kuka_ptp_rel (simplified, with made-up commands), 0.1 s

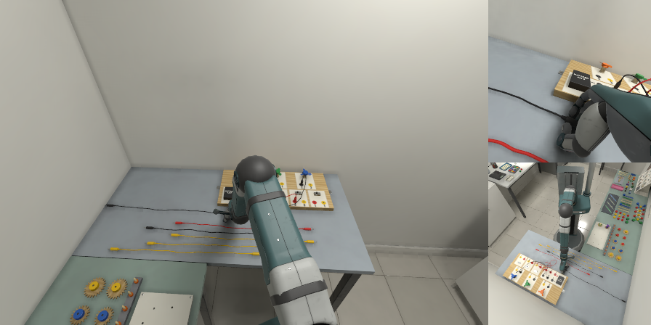R joints 5 65 98 -26 37, 674 -26 -3, 24 34 -91, 83 -56 0, 9, tips 17 30 106, 18 64 108, 6 44 74. Torso joints 710. Base. Camera 19 141 873, 72 -29 -63, -37 -93 0

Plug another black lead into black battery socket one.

PTP_REL {A1 0.00, A2 0.15, A3 -0.10, A4 -0.05, A5 0.00}
GRIP(9.3)
